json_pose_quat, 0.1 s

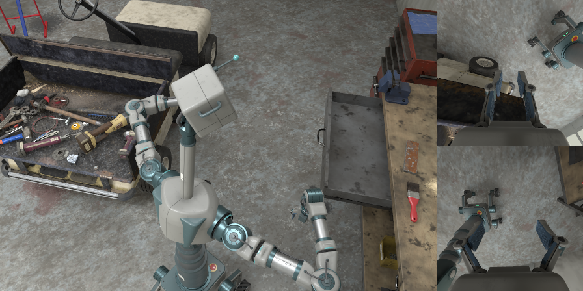R 340 -376 246, 0 0 -100, 0 -100 0, 96. L 471 335 259, 0 1 -100, -72 -69 0, 30. Base. Camera -468 -583 1644, 50 42 -76, 65 -76 0
{"right": {"position": [0.340, -0.376, 0.246], "rotation": [0.001, -1.000, 0.000, 0.001], "gripper": 0.096}, "left": {"position": [0.471, 0.335, 0.259], "rotation": [0.002, -0.919, 0.394, 0.003], "gripper": 0.030}, "base": [0.000, 0.000, 0.000]}

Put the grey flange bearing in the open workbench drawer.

{"right": {"position": [0.340, -0.375, 0.247]}, "left": {"position": [0.470, 0.335, 0.258], "rotation": [0.002, -0.919, 0.395, 0.003]}, "base": [-0.030, 0.031, 0.035]}
